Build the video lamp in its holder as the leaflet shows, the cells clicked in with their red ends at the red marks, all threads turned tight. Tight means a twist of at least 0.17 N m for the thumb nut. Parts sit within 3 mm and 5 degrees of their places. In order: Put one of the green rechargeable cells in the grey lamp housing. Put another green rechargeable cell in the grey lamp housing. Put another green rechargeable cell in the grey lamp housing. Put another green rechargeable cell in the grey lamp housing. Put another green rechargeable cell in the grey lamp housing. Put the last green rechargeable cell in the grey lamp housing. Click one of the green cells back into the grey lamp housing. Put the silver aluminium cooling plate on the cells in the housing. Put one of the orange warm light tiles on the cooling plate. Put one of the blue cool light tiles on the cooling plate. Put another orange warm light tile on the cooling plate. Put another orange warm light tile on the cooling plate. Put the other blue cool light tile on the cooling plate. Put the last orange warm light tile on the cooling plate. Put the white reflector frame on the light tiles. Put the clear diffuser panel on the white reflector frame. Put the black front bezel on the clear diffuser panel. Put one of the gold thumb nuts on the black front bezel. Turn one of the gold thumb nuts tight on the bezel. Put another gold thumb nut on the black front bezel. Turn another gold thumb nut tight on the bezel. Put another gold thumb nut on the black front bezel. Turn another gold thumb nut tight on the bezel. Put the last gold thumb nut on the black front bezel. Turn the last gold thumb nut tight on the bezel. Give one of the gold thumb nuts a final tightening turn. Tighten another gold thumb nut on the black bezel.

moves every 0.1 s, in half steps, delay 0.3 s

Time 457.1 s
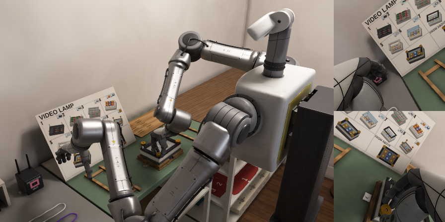C526 R493686524499600501436498576018t516533635i526568636m507567636r489543571e528578564 L421665469500600500577500436104t507524626i525374626m507374627r489373623e483663394

R503500500500520500500t503531487i497483494r500500497
R503500500500536500500t503531487m499486494r500500497
R503498500500552500500t503532485i497482493m499485493r500500497
R503498500500562500500t503532486r500500497
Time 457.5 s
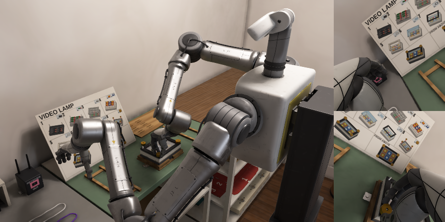C526 R493686524499600501440498580014t516535634i526566635m507566635r489543568e527579564 L421665469500600500577500436104t507524626i525374626m507374627r489373623e483663394

R502500501502566501500t503529488i497483494m500487494r500501497
R502500501502566501500t502523491i496486495m500490495r500501497
R503498500500564500500t502527489i496485495m500489495r500501497
R502500501500558500500t503531487i495483494m499487494r500501497
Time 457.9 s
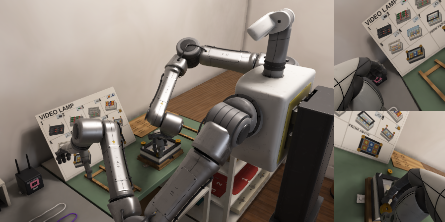C526 R493686524500600502479498598013t516536634i527566635m506565635r489544565e525586560 L421665469500600500577500436104t507524626i525374626m507374627r489373623e483663394

R502500501500546500500t503532486i496481493m499486494
R503498500499530502500t503533486r500501499
Rt503532485i496481492m500488494r500502499
R502500501t503532485
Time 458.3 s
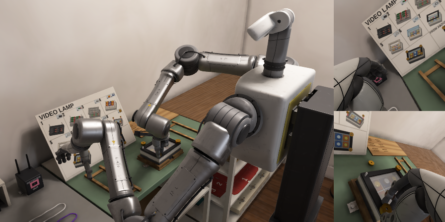C526 R493686523501600502520498598014t516536634i527567636m506564634r489545561e524592558 L421665469500600500577500436104t507524626i525374626m507374627r489373623e483663394

Rt503532486
Rt503531486i496480492m500490495
R500498503500508500500t503531486
R499498502500522500500t503532486
R499498502500540500500t503532486i495480492
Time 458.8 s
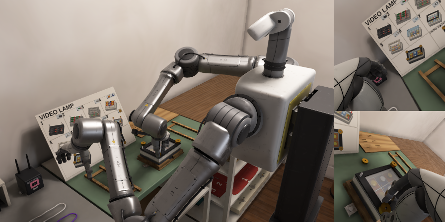C526 R493686523500600502525498597013t516536634i527567635m506563634r489547560e524593558 L421665469500600501577500436104t507524626i525374626m507374627r489373623e483663394

R497498503500556500500t503531486
R496498505500560500500t503532486i494479492m500492497
R498500506502550501500t503532486m500493497
R498500506500534503500t503532486
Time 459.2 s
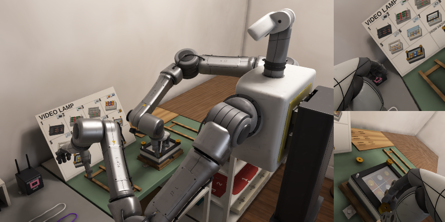C526 R493686523501600502545498589012t516536634i528567635m506561633r489547560e524597558 L422665469500600501577500436104t507524626i525374626m507374627r489373623e483663394

Rt503532486i496478491m500494497
Rt502531486
Rt502531486
R499498507t502531486
